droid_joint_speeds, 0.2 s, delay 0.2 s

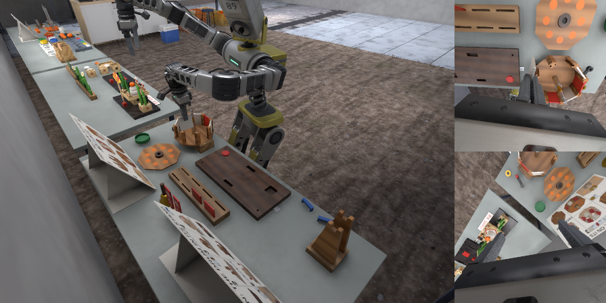R joints 127 26 -104 57 117 -110 52, 510 -209 472, 0 0 -100, 34 94 0, 110. L joints 103 27 -99 104 104 -87 -102, 397 77 237, -7 4 -100, 5 -100 -4, 4. Torso joints 437. Base. Camera 623 1008 800, -33 -70 -63, -90 43 -1

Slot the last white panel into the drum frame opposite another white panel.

[0.00, 0.00, 0.00, -0.01, 0.00, 0.00, 0.00, 0.00, -0.17, -0.27, -0.01, -0.08, -0.09, 0.06, -0.81, 1.00, -0.002, 0.000, 0.000, 0.00]
